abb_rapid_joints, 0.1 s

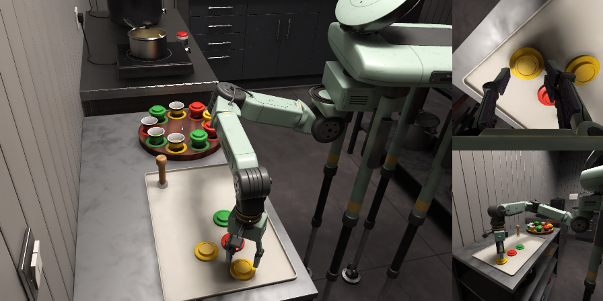R joints -9 108 -92 94 -72 87 37, 516 447 857, 0 0 -100, 91 -43 0, 57. Torso joints 584. Base. Camera 626 1120 1657, -6 -82 -57, -100 4 5
MoveAbsJ [-9.0,108.4,-92.4,93.9,-71.7,86.6,37.1], vmax, fine, tool0;
g_MoveTo 57.2;
Set_torso [584.1];
Set_base [0.0,0.0,0.0];

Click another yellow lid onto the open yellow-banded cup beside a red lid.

MoveAbsJ [-9.2,108.0,-92.8,94.1,-72.3,85.9,37.3], vmax, fine, tool0;
Set_base [0.2,0.0,0.0];
